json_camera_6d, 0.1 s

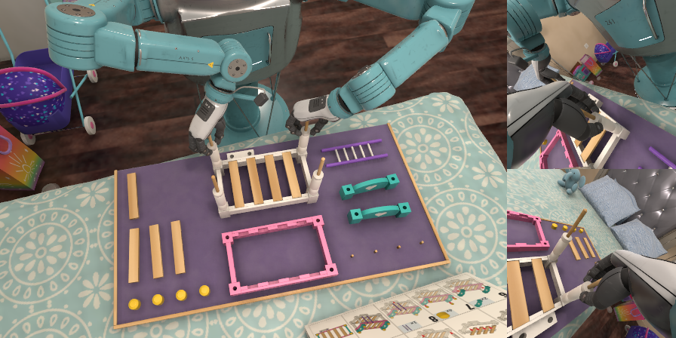R -101 -58 828, 4 45 89, -73 62 -28, 17, tips 14 30 124, 24 62 125, 6 62 125. L 130 -96 838, 3 44 90, 99 13 -10, 17, tips 14 -30 124, 24 -63 125, 7 -63 125. Base. Camera 876, -3 -45 -89
{"right": {"position": [-0.101, -0.058, 0.828], "rotation": [0.678, 0.644, -0.355, -0.734, 0.620, -0.278], "gripper": 0.017, "thumb": [0.014, 0.030, 0.124], "index": [0.024, 0.062, 0.125], "middle": [0.006, 0.062, 0.125]}, "left": {"position": [0.130, -0.096, 0.838], "rotation": [0.158, -0.887, 0.433, 0.987, 0.127, -0.099], "gripper": 0.017, "thumb": [0.014, -0.030, 0.124], "index": [0.024, -0.063, 0.125], "middle": [0.007, -0.063, 0.125]}, "base": [0.000, 0.000, 0.000]}

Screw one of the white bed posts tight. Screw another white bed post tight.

{"right": {"position": [-0.102, -0.059, 0.827], "rotation": [0.354, 0.831, -0.429, -0.935, 0.330, -0.132], "gripper": 0.002, "thumb": [0.015, 0.035, 0.123], "index": [0.024, 0.060, 0.125], "middle": [0.006, 0.060, 0.125]}, "left": {"position": [0.129, -0.095, 0.838], "rotation": [0.516, -0.772, 0.372, 0.856, 0.449, -0.257], "gripper": 0.002, "thumb": [0.014, -0.034, 0.123], "index": [0.024, -0.061, 0.124], "middle": [0.007, -0.061, 0.124]}, "base": [0.000, 0.000, 0.000]}
